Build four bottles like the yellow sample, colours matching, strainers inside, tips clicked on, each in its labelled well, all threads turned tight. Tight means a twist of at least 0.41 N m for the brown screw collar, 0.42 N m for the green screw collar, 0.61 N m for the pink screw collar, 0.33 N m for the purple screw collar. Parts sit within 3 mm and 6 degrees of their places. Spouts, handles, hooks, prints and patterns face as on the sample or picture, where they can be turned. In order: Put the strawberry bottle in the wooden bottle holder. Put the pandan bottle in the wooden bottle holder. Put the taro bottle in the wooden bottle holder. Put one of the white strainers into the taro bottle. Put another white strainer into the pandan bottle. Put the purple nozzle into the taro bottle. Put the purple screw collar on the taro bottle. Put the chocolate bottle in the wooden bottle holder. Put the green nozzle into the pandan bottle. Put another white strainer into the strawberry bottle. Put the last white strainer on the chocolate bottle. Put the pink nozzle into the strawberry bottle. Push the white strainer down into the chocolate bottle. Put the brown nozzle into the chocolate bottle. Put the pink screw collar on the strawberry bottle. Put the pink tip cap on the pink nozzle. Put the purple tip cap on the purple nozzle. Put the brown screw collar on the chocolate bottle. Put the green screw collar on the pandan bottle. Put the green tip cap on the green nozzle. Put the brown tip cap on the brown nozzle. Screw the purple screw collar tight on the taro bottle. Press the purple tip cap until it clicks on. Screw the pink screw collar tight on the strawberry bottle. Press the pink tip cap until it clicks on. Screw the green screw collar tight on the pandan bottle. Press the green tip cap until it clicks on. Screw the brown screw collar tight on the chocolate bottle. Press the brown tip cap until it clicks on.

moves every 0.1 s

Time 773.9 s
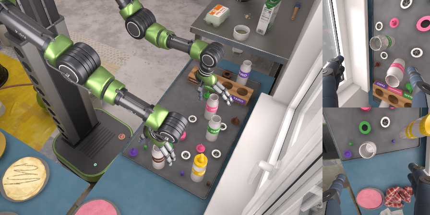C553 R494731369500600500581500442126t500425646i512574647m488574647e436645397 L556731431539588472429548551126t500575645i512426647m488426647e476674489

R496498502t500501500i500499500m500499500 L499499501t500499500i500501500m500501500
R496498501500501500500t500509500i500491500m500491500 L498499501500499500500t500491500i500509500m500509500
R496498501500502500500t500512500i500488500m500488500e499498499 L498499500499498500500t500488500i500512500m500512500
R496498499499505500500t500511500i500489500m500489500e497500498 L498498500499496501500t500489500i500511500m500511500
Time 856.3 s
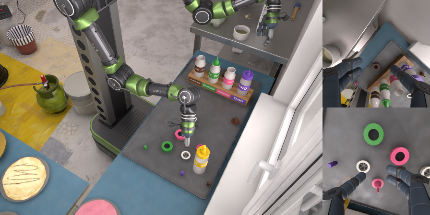C553 R526767399500600500504500600042t500470646i512529647m488528647e451725459 L627721523497600502507502400057t500537645i512463646m488463646e551703554

R501509462499509499500
R500505478
hold
hold
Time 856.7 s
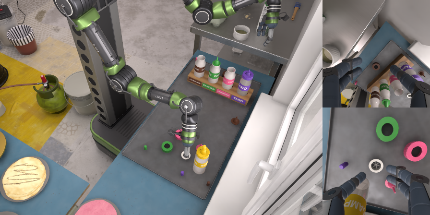C553 R526768391500600500510500599042t500470646i512529647m488528647e455722454 L627721523497600502507502400057t500537645i512463646m488463646e551703554

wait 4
R499500501
hold
hold
R499505501
R499511501
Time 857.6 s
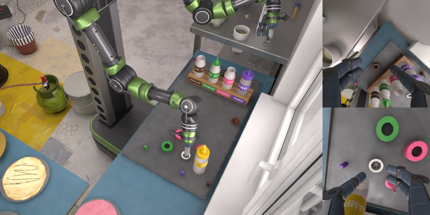C553 R527769391500600499510501599042t500470646i512529647m488528647e455722454 L627721523497600502507502400057t500537645i512463646m488463646e551703553

R498521501501500500500
R498527500
R498525500
R498519500
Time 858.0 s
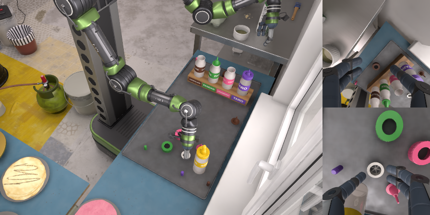C553 R526776392500600500510500599042t500470646i512529647m488528647e454722454 L627721523497600502507502400057t500537645i512463646m488463646e551703553

R499511500
R499505500t500504500i500496500m500496500
Rt500512500i500488500m500488500
Rt500512500
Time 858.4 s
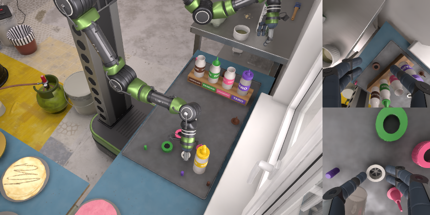C553 R526779391500600500510500599039t500472646i512527647m488527647e454722454 L627721523497600502507502400057t500537645i512463646m488463646e551703553

R499499500500501500500t500506500i500495500m500496500
Rt500503498i500499499m500498499
Rt500506497i500495498m500494498
Rt500507497i500494498
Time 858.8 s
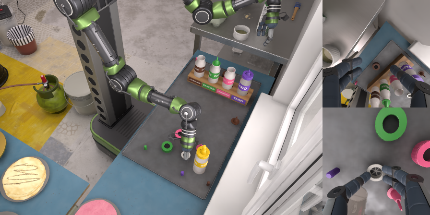C553 R526779391500600500511500599023t500480645i512520646m488520646e454722454 L627721523497600502507502400057t500537645i512463646m488463646e551703553

Rt500508498m500493498
Rt500509497i500493498m500493498
R498500500500501500500t500510497m500492498
Ri500492498m500491498
Rt500511496i500491497
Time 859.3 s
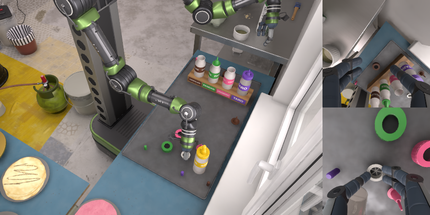C553 R526779391500600500512500599023t500480645i512520646m488520646e454722454 L627721523497600502507502400057t500537645i512463646m488463646e551703553

Rt500512496i500490497m500490497
R499497500
R499493501t500514495i500489496m500489496
R501485504
R505477509500499500500t500516494i500488496m500487496
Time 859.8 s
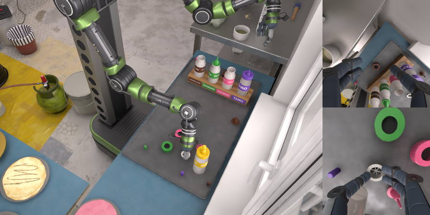C553 R526777392500600500512500599022t500480645i512520646m488519646e454722454 L627721523497600502507502400057t500537645i512463646m488463646e551703553

R512472521500497500500
R520469534500495500500t500517493i500487495m500486495
R527470547500492500500
R532472555500491500500t500519493i500485495m500485495
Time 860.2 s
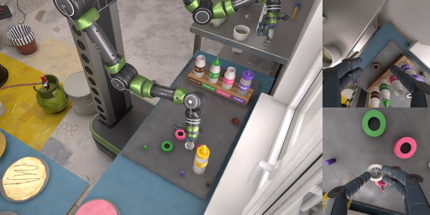C553 R532768401500600500507500600022t500481644i512519646m488519646e456722457 L627721523497600502507502400057t500537645i512463646m488463646e551703553

R535473560500491500500
R536474561500491500500t500519492i500484494m500484494
R535474562501490500500
R535475562501490500500t500521491i500483494m500482493
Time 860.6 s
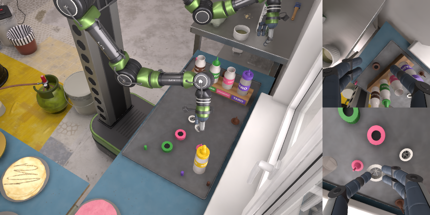C553 R542761417500600499498501600021t500482644i512519646m488519647e462721463 L627721523497600502507502400057t500537645i512463646m488463646e551703553

R536474562501490500500
R535474561501491500500
R536474561500490499500
R535474561500490500500
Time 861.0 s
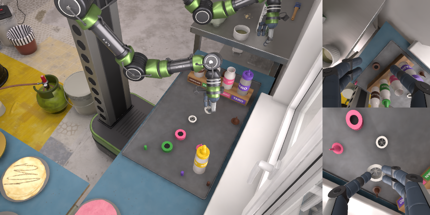C553 R554753437499600500487500599021t500482644i512519646m488519647e470717469 L627721523497600502507502400057t500537645i512463646m488463646e551703553

R535474562500490500500
R535474561501491500500
R535474561501491499500
R536474561501490499500
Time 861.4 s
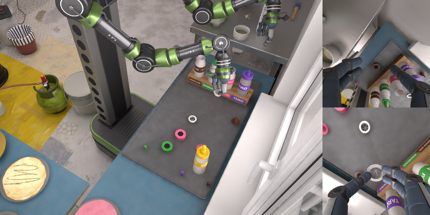C553 R568744459499600500476500597021t500482644i512519646m488519647e479710476 L627721523497600502507502400057t500537645i512463646m488463646e551703553

R536474562501490499500
R535475561500490500500
R533480559500491500500
R531486554500492500500
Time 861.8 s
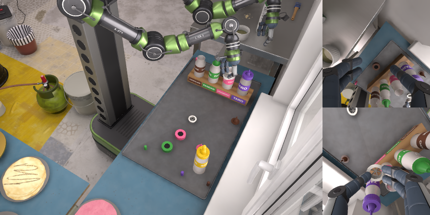C553 R578737477499600500466500594021t500482644i512519646m488519647e490699485 L627721523497600502507502400057t500537645i512463646m488463646e551703553

R524493543501493499500
R516497530
R508499516
R503499507500499499500
